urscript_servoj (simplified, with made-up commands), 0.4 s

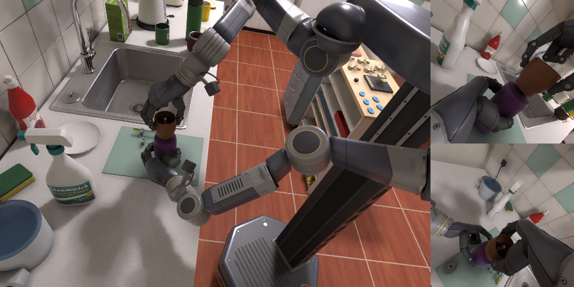R joints 71 100 -96 112 66 -58 57, 485 -292 202, -1 -1 -100, 99 -10 -1, 51, tips 16 13 124, 23 79 125, 7 79 125, -10 43 56, -22 42 51. L joints -51 66 114 35 -4 -67 -39, 485 -288 93, -49 -84 -24, -86 51 1, 58, tips 15 -11 124, 24 -83 125, 6 -83 126, -10 -43 56, -22 -42 51. Torso joints 698. Base. Camera 661 214 720, -39 -56 -73, -89 43 14
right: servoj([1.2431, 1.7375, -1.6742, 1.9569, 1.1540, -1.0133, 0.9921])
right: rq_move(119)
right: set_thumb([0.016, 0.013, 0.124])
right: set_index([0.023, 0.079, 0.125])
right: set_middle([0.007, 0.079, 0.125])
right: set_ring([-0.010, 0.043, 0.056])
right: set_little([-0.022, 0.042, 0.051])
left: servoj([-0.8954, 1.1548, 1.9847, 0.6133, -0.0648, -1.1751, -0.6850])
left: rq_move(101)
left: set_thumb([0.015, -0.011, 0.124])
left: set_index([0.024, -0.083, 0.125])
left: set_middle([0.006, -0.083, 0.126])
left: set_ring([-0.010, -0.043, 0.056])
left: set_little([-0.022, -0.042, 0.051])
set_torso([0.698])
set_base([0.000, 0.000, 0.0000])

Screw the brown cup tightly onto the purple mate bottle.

right: servoj([0.9066, 1.7338, -1.6996, 1.8502, 1.0943, -1.6306, 1.9025])
right: rq_move(159)
right: set_thumb([0.016, 0.045, 0.117])
right: set_index([0.021, 0.063, 0.122])
right: set_middle([0.007, 0.064, 0.121])
left: servoj([-0.8952, 1.1533, 1.9857, 0.6118, -0.0632, -1.1746, -0.6872])
left: rq_move(141)
left: set_thumb([0.017, -0.041, 0.118])
left: set_index([0.022, -0.067, 0.123])
left: set_middle([0.006, -0.067, 0.121])
left: set_ring([-0.010, -0.043, 0.055])
left: set_little([-0.021, -0.041, 0.052])
